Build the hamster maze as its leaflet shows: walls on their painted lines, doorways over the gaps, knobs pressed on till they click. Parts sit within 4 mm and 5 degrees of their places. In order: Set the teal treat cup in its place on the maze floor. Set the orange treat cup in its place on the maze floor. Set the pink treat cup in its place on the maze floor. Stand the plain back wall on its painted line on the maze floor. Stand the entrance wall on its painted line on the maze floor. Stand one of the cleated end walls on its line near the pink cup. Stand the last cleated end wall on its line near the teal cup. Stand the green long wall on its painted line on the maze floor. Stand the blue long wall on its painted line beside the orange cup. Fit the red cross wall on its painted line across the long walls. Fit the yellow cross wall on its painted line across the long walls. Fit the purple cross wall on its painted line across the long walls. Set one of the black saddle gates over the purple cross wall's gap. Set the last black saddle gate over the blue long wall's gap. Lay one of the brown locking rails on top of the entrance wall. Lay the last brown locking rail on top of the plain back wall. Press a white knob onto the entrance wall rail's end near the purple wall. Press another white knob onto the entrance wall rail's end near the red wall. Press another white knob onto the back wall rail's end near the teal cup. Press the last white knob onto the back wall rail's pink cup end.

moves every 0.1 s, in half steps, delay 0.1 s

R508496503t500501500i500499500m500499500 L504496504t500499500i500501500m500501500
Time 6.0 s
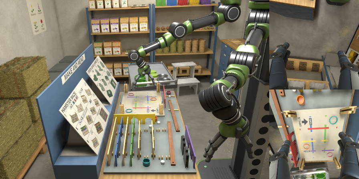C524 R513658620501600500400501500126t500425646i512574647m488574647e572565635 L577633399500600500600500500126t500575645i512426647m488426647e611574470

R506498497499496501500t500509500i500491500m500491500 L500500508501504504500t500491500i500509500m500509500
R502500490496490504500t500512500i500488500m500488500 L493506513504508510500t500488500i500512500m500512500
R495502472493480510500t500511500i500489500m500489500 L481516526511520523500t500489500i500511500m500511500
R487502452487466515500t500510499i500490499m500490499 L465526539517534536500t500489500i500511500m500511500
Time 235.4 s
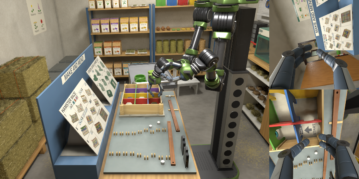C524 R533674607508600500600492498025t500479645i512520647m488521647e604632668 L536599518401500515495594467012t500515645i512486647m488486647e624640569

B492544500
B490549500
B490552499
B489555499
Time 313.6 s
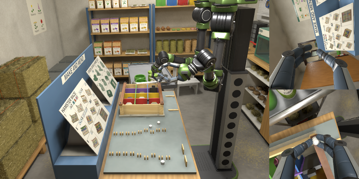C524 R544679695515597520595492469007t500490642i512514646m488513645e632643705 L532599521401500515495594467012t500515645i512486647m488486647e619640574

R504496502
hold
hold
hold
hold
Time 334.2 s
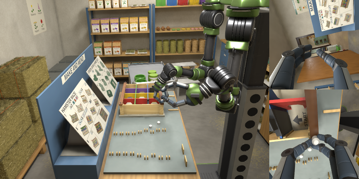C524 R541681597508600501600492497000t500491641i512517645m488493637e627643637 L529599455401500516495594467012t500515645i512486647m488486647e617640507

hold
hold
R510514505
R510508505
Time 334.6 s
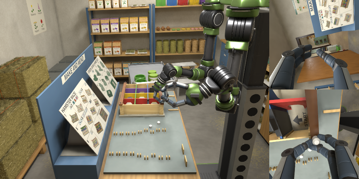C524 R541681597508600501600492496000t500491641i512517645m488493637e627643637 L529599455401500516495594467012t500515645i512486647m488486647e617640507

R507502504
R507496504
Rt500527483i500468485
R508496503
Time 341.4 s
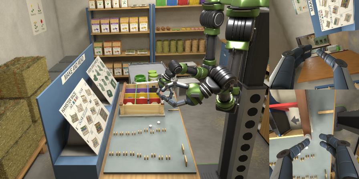C524 R548675597504600500600496496025t500480643i512522647m488522647e633643641 L529599455401500516495594467012t500515645i512486647m488486647e617640507

Rt500494505
R514540503
Rt500493505
Rt500492505
R514540503t500491505i500501500m500501500
R511530503t500490504
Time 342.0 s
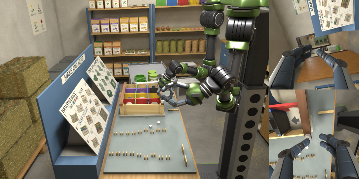C524 R548675597503600500600497496025t500480645i512522647m488522647e633643641 L529599455401500516495594467012t500515645i512486647m488486647e617640507

R508518503t500489504
R506506503
R501496504t500490503
R500496503
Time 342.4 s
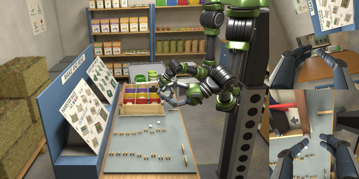C524 R548674597506600500600494496029t500476646i512523647m488523647e632643640 L529599455401500516495594467012t500515645i512486647m488486647e617640507

hold
Rt500497500
Rt500505498
Rt500507497
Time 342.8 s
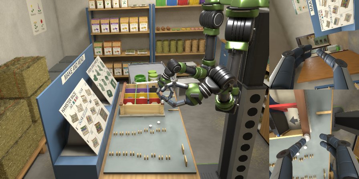C524 R548674597509600500600491497038t500468649i512523647m488523647e631643640 L528599455401500516495594467012t500515645i512486647m488486647e616640507

hold
hold
R501486501
R501472501t500501500
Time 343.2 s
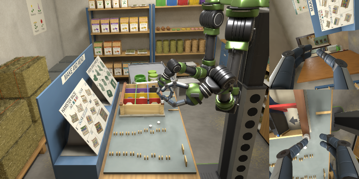C524 R548673597509600500600491496031t500475646i512523647m488523647e631643639 L529599455401500516495594467012t500515645i512486647m488486647e616640507

R499456496
R493456487
R480482461
R465516437
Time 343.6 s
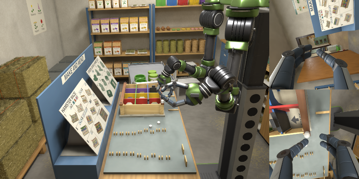C524 R548667596509600500600491496030t500476646i512523647m488523647e628643638 L528599455401500516495594467012t500515645i512486647m488486647e616640507

R450554409
R441576394500500503500
R445586398
R456590415
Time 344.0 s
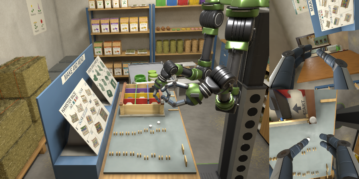C524 R538676580509600501600491496030t500476646i512523647m488523647e616642628 L528599455401500516495594467012t500515645i512486647m488486647e616640507

R472588447
R487582474
R497564491
R501544499
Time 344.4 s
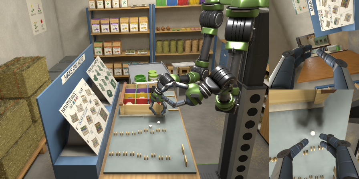C524 R533691570508600501600492496030t500476646i512523647m488523647e612641625 L528599455401500516495594467012t500515645i512486647m488486647e617640507

R501524501
R503512503
R500504503499500501500
hold
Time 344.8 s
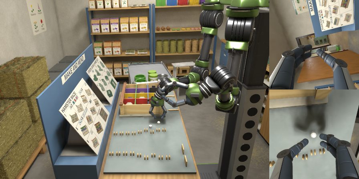C524 R533696570508600500600492497030t500476646i512523647m488523647e613641625 L529599455401500516495594467012t500515645i512486647m488486647e617640507

hold
hold
hold
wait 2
R503508500
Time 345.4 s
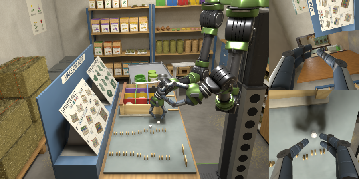C524 R533696570508600500600492497030t500476646i512523647m488523647e613641625 L529599455401500516495594467012t500515645i512486647m488486647e617640507

R503518503
R503534503
R501546501
R501544501
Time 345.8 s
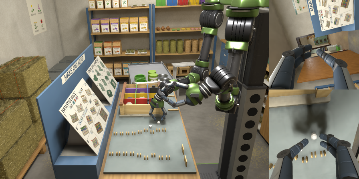C524 R533701570508600500600492496030t500476646i512523647m488523647e613641625 L529599455401500516495594467012t500515645i512486647m488486647e617640507

R501534501
hold
hold
hold
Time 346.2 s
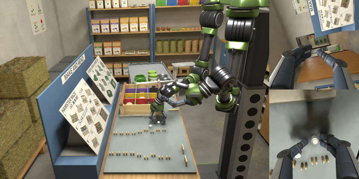C524 R533706570508600500600492496030t500476646i512523647m488523647e612641625 L528599455401500516495594467012t500515645i512486647m488486647e617640507

hold
R501500501t500509500i500491500m500491500
Rt500503499i500498499m500498499
Rt500506498i500494498m500495498
Rt500505500i500494500m500494500
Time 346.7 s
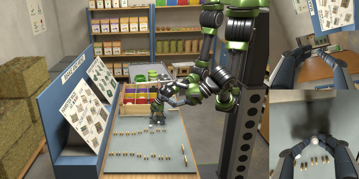C524 R533706570508600500600492496021t500481645i512519647m488519646e612641625 L528599455401500516495594467012t500515645i512486647m488486647e617640507

Rt500504501i500496501m500496501
Rt500503501i500497501m500497501
Rt500501500i500499500
Rt500504498i500496498m500497498
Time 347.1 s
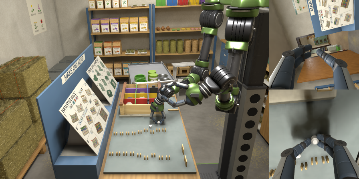C524 R533706570508600500600492497014t500484646i512515647m488515647e612641625 L529599455401500516495594467012t500515645i512486647m488486647e617640507

hold
Rt500504498
Rt500505498i500496498m500497499
Rt500506498i500495498m500496499
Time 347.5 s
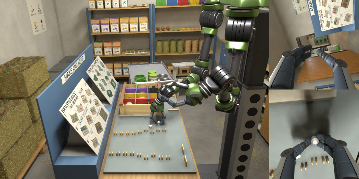C524 R533706570508600500600492497012t500485645i512514646m488514646e612641625 L528599455401500516495594467012t500515645i512486647m488486647e617640507

R501500501i500494498
Rt500506498
Rm500496499
hold
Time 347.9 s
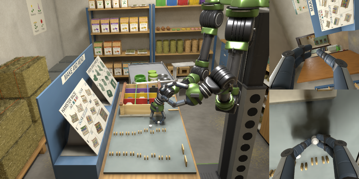C524 R533706570508600500600492497011t500486645i512514646m488514646e612641625 L528599455401500516495594467012t500515645i512486647m488486647e617640507

hold
R503486503
R503470503
R497440506
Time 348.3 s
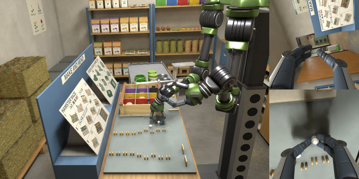C524 R533705570508600500600492497011t500486645i512514646m488514646e612641625 L528599455401500516495594467012t500515645i512486647m488486647e617640507

R487416510499502499500
R463396519499504499500
R437388532500508500500
R407388547501510499500
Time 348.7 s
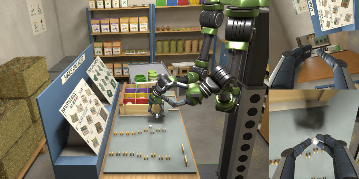C524 R527688572508600499600492494011t500486645i512514646m488514646e609640624 L529599455401500516495594467012t500515645i512486647m488486647e617640507

R385392559501514499500
R372414566500514500500
R366438568500516500500
R365466570501516501500
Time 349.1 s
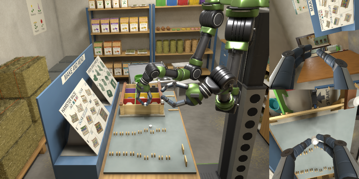C524 R508673581508600498599492487011t500486645i512514646m488514646e597636620 L528599455401500516495594467012t500515645i512486647m488486647e617640507

R365484570501516501500t500507497i500493498
R368496570501516501500t500508497m500494498
R374500564501514501500t500509496i500492497
R392506555500512503500i500491497m500493498
